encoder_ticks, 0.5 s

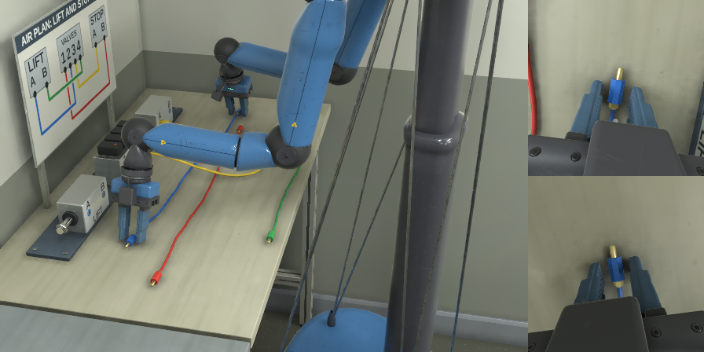R joints -2 11 85 -20 -94 83, 515 -272 17, 4 -33 -94, -99 -13 0, 32. L joints 19 3 95 -18 -94 76, 430 409 17, -4 32 -95, 99 12 0, 32. Torso joints 775. Base. Camera -397 1483 925, 37 -78 -50, -90 -43 0
2020,2175,3015,1826,975,2996,32,2262,2087,3127,1838,978,2917,32,775,0,0,2048

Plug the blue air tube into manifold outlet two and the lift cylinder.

2020,2175,3015,1826,974,2995,0,2262,2088,3127,1838,977,2917,0,775,0,0,2048
